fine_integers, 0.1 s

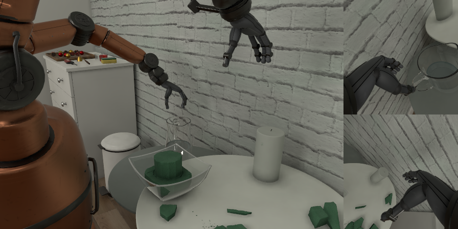R 510 -293 995, 0 0 -100, 100 0 0, 81, tips 12 -18 99, 17 97 100, 3 98 101, -11 98 98. L 648 193 737, -7 -16 -98, -91 42 -1, 55, tips 13 -5 105, 18 -73 105, 3 -74 105, -10 -74 102. Camera 24 -723 1089, 52 79 -33, 83 -55 -1
51040,-29326,99533,22176,22234,-17,8060,1242,-1832,9901,1731,9739,9980,336,9763,10098,-1078,9760,9772,64797,19260,73744,16162,-25202,1481,5528,1271,-544,10473,1766,-7313,10545,341,-7352,10511,-1044,-7439,10216

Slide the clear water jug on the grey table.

51028,-29335,99534,22177,22234,-16,8060,1272,-1868,9862,1721,9649,9973,341,9780,10094,-1073,9778,9765,64786,19162,72199,16166,-25201,1482,5573,1285,-509,10473,1762,-7334,10544,345,-7399,10513,-1048,-7420,10216
